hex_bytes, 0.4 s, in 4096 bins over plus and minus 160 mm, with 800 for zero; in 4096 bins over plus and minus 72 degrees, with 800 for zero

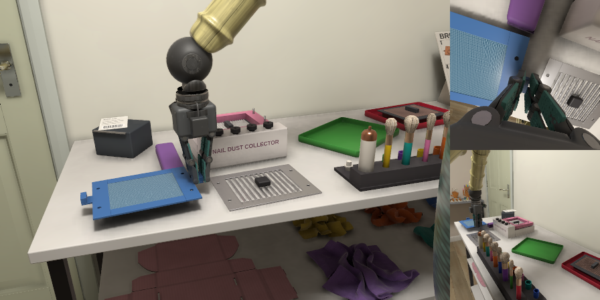R -71 336 735, 0 100 1, 95 -1 32, 10. Base. Camera 387, -2 37 93, 100 4 0

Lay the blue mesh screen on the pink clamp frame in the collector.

8BD8D046D807801800FF9800800800
